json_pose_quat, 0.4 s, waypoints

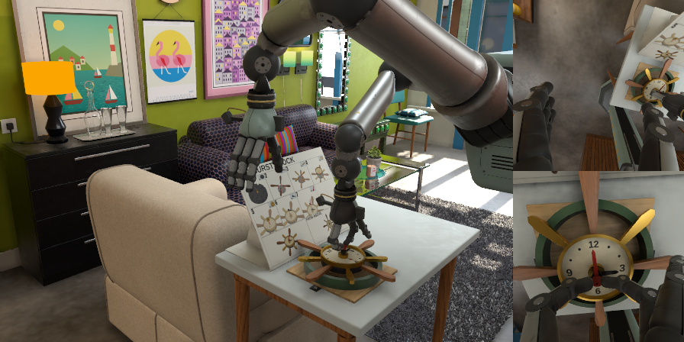R 426 60 77, -1 -5 -100, -6 -100 5, 9, tips 0 -16 129, 23 100 132, 0 10 131, -23 96 135. L 478 365 351, 0 0 -100, 9 -100 0, 126, tips 0 76 145, 23 -74 147, 0 -74 147, -23 -74 147. Base. Camera -109 1091 640, 61 -74 -29, -77 -64 1
{"right": {"position": [0.426, 0.060, 0.077], "rotation": [0.024, 0.999, -0.031, -0.006], "gripper": 0.009, "thumb": [0.000, -0.016, 0.129], "index": [0.023, 0.100, 0.132], "middle": [0.000, 0.010, 0.131], "ring": [-0.023, 0.096, 0.135]}, "left": {"position": [0.478, 0.365, 0.351], "rotation": [0.002, -0.999, -0.047, 0.001], "gripper": 0.126, "thumb": [0.000, 0.076, 0.145], "index": [0.023, -0.074, 0.147], "middle": [0.000, -0.074, 0.147], "ring": [-0.023, -0.074, 0.147]}, "base": [0.000, 0.000, 0.000]}

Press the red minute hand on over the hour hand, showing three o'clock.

{"right": {"position": [0.426, 0.060, 0.073], "gripper": 0.006, "thumb": [0.000, -0.015, 0.128], "middle": [0.000, 0.008, 0.130], "ring": [-0.023, 0.100, 0.131]}, "left": {"position": [0.478, 0.365, 0.350]}}
